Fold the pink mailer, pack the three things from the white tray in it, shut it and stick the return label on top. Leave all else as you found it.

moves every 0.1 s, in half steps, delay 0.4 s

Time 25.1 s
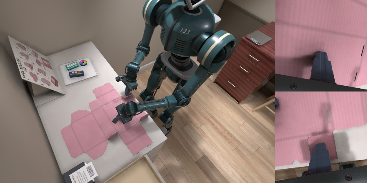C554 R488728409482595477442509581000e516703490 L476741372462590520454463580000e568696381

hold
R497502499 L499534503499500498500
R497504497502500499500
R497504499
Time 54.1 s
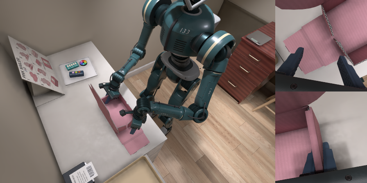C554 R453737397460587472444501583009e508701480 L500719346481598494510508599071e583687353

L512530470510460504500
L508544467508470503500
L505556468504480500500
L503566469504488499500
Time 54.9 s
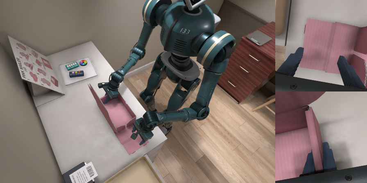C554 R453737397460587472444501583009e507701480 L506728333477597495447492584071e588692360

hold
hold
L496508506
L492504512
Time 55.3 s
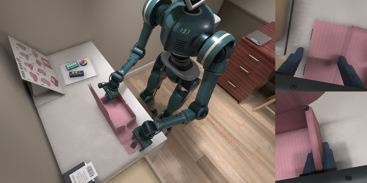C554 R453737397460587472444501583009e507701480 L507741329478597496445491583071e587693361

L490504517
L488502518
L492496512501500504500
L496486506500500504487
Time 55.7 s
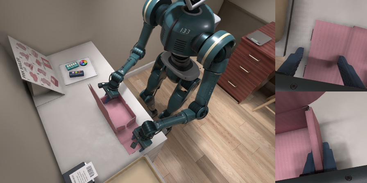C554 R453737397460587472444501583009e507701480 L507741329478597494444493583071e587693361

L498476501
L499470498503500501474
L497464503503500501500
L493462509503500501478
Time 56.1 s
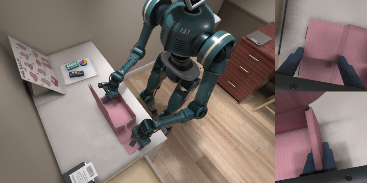C554 R453737397460587472444501583009e507701480 L505741331478597494444492583071e586693362

L489462515
L485464521503502501481
L481470527
L477478533503500501491
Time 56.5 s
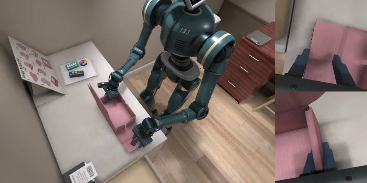C554 R452737397460587472444501583009e507701480 L506735330477597493444492583045e587692360

L476496531497500499500
L479514528490500497500
L486532519488502498500
L490546513493502498485
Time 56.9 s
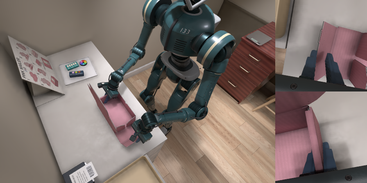C554 R452737397460587472444501583009e507701480 L504727333477597493444492583019e585692360

L493548509
L493550509504502499500
hold
L497548503504500499500
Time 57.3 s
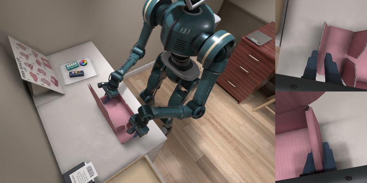C554 R452737397460587472444501583009e507700480 L501725337478597486444499583016e583692361

L494532507500500500500
L492512512494500502500
L482486524483502505500
L474458536471502507500
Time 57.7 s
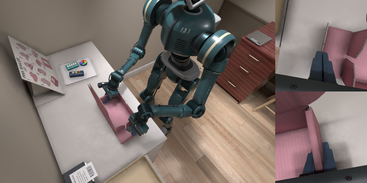C554 R452737397460587472444501583009e507700480 L501724338477596484444501583001e582692362

L464446551466502507500
L458458557465502503500
L452476564460504501500
L452490564461506498500
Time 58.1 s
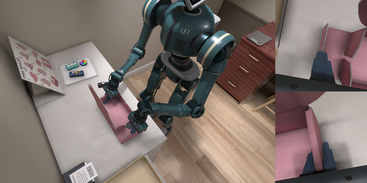C554 R452737397460587472444501583009e507701480 L499723341476595478445505583000e582693363

L469498542474504500500
L489500515491502499522
hold
hold
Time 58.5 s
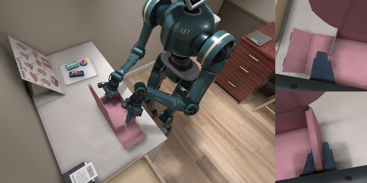C554 R452737397460587472444501583009e507701480 L490714353471584454446525580000e575694368

hold
hold
hold
L499498496503500501500
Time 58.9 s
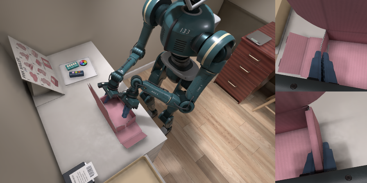C554 R452737397460587472444501583009e507701480 L487713359471579446448534578008e571694371

L506472487514498503500
L515448473526498505540
L527460444534498510500
L541490419538498515500
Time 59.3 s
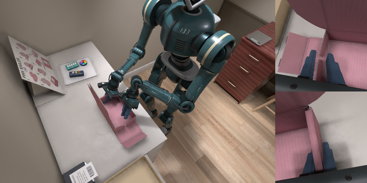C554 R452737397460587472444501583009e507701480 L487713359471579446448534578022e572694371

L549508405539500517500
L549512401540500519500
L548518404540500519500
L544526409537500518500
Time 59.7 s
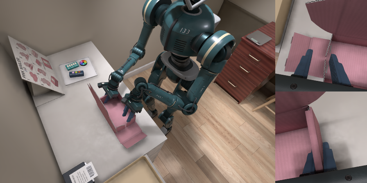C554 R452737397460587472444501583009e507701480 L491705350467586462445515582040e574693367

L529554437529500512500
L514574464520500507500
L506556487510500503500
L500520496503500501500
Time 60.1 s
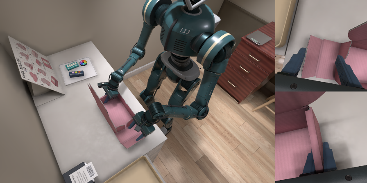C554 R452737397460587472444501583009e507701480 L502708329455589488445483582062e587693361

hold
hold
L501532519495502483486
L503558540490504465474
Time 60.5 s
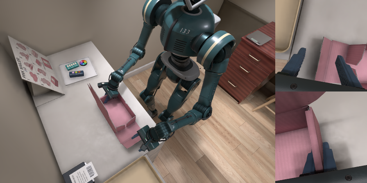C554 R452737397460587472444501583009e507701480 L505719322451587500447470579062e592693360

L503558540490504463500
L501542530492504469473
L495516526497502482500
L486494525501500491485
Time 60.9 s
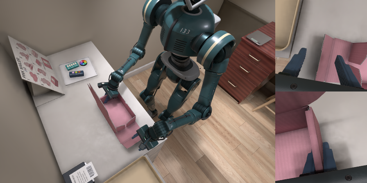C554 R452737397460587472444501583009e507701480 L505724325458591498446477581055e592693360

L481484527500500496500
L481486527497500497496
L480490525493500498500
L481498523493500498500
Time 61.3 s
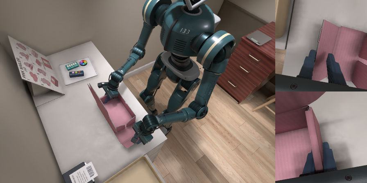C554 R452737397460587472444501583009e507701480 L505730332476597494444491582020e587693362

L486514514490500497500
L493528505490500497486
L499524503
hold
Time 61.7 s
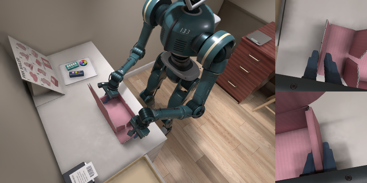C554 R452737397460587472444501583009e507701480 L501727338478597491444495583014e583693363

hold
L500508500500500500500
hold
hold
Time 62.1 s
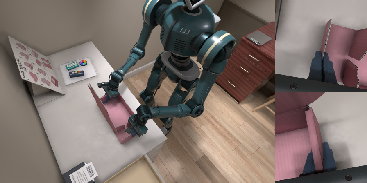C554 R452737397460587472444501583009e507701480 L500730339479597486444500583003e582694365

L497486503496500501500
L493464509491500504500
R500514500500502504500 L481440523480502508500
L470434538468502513500
L461442552465504514500
L454458563465506510500
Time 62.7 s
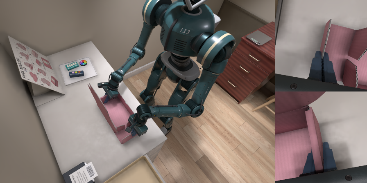C554 R452737397460587472444501583009e507701480 L500728339479596484444502583002e582694365

L448478575464508506500
L447494577467510503500
L463506553482508503500
L485514523497504503500
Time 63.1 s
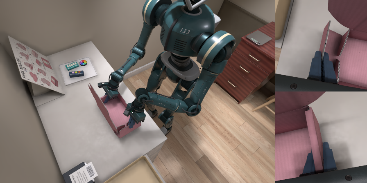C554 R452737397460587472444501583009e507701480 L495715347475589462444519581003e579694366

hold
hold
L499520503507504502519
L499520503
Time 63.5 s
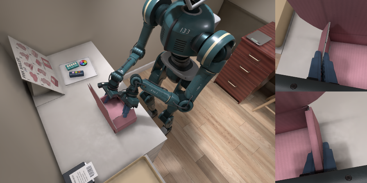C554 R452737397460587472444501583009e507701480 L487711359472578443446537576004e570694372

hold
R498514501
L499496498505500502500
L506470489514498503500
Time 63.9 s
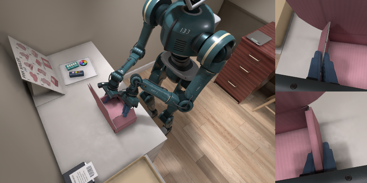C554 R452737397460587472444501583009e507701480 L487712359472578444447536577010e570694372

L515446473526498505540
L528462446534498510500
L541492419538498515500
L550510403541500516500
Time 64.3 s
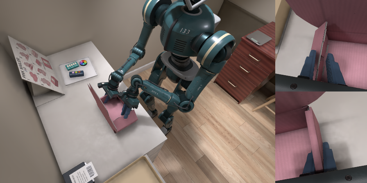C554 R452737397460587472444501583009e507701480 L487712359471580447447533578022e571694372

L549514401540500519500
L550518403540500519500
L545526413537500518500
L529554439529500512500
